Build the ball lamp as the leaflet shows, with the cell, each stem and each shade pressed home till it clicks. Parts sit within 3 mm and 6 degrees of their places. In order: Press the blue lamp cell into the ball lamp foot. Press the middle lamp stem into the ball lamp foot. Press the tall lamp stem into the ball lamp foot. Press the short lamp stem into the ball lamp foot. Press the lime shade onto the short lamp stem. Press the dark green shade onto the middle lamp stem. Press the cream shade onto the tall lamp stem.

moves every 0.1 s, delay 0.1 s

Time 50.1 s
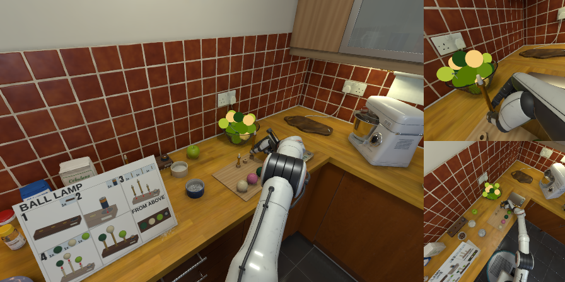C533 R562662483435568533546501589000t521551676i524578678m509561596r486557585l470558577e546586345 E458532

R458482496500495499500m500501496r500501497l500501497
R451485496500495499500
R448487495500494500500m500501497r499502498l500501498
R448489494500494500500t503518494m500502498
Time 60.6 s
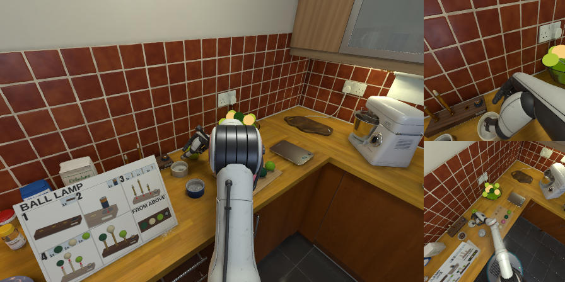C533 R471648457428569501500499600024t522535676i521598678m509562605r486557594l470555584e514559332 E458532

R550496506
R549498507
R549498507
R550498506500501500500
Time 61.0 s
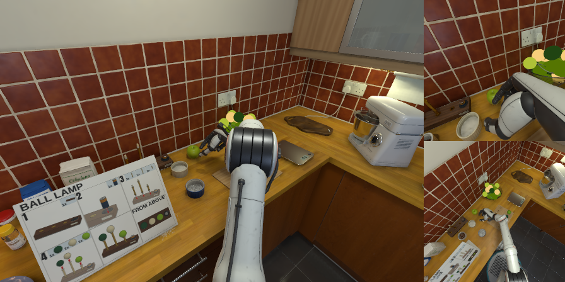C533 R493646460428569501501499600024t522535676i521598678m509562605r486557594l470555584e522562334 E458532

R549499506
R550499506500501500500
R549500505
R550501504500501500500i501500500
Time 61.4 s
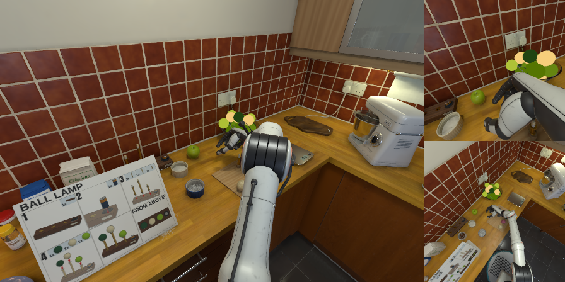C533 R515646463428569502502500600024t522535676i521598678m509562605r486557594l470555584e532568338 E458532

R550502503
R550502503i499500500
R549503501500501501500
R546507500500502501500
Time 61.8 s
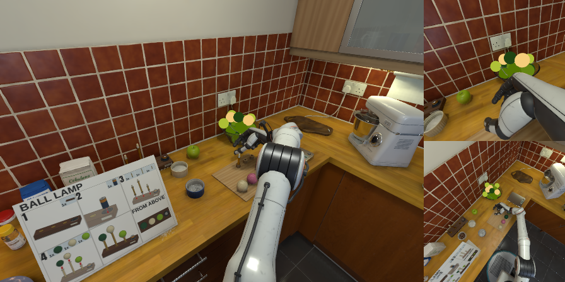C533 R538647465428569502503500600024t522535676i522598678m508562605r486557594l470555584e542578341 E458532

R532516500i500499500
R515522500
R504515500
hold
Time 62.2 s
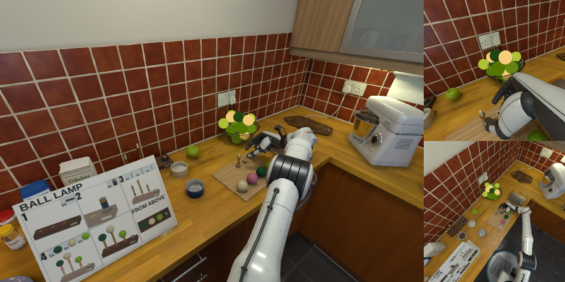C533 R552654465427568503504500600024t522535676i522598678m508562605r486557594l470555584e550588344 E458532

R499498499500501500500
hold
hold
hold
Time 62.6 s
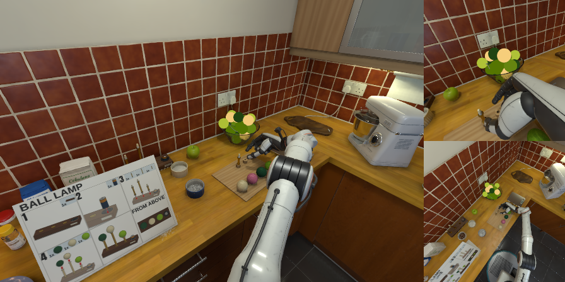C533 R553655465427568503505501600024t522535676i522598678m508562605r486557594l470555584e550588344 E458532

hold
R499500499
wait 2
R499499498
hold
